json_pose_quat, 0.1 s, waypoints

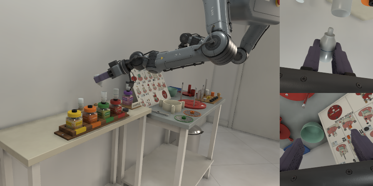R 546 -85 1051, 28 0 -96, 0 100 0, 94. L 299 608 1027, 53 70 -47, -80 60 0, 26. Base. Camera -638 964 1220, 82 -52 -24, -52 -85 7
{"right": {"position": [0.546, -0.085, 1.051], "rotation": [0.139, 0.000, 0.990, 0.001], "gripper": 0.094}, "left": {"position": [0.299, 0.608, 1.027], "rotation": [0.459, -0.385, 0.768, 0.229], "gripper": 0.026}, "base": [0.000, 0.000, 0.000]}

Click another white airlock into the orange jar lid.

{"right": {"position": [0.545, -0.086, 1.051], "rotation": [0.138, 0.000, 0.990, 0.002]}, "left": {"position": [0.251, 0.654, 1.020], "rotation": [0.565, -0.349, 0.691, 0.286], "gripper": 0.001}}
